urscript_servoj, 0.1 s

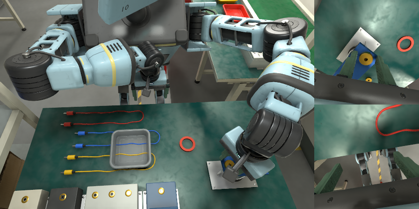R joints 144 6 -93 122 105 -79 115, 305 33 47, 0 1 -100, 0 -100 -1, 110. L joints 154 30 -114 72 116 -89 151, 621 226 132, 0 -1 -100, -92 -40 1, 39. Torso joints 265. Base. Camera 740 -3 644, -55 8 -83, 11 99 2
servoj([2.5191, 0.1020, -1.6278, 2.1345, 1.8357, -1.3739, 1.9997]) # right
rq_move(0) # right
servoj([2.6794, 0.5196, -1.9837, 1.2622, 2.0238, -1.5520, 2.6376]) # left
rq_move(164) # left
set_torso([0.265])
set_base([0.000, 0.000, 0.0000])

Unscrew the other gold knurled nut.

servoj([2.5213, 0.1020, -1.6256, 2.1342, 1.8380, -1.3753, 1.9997]) # right
servoj([2.6657, 0.5277, -1.9513, 1.2675, 1.9973, -1.5661, 2.2994]) # left
set_torso([0.264])
set_base([0.000, 0.000, -0.0001])
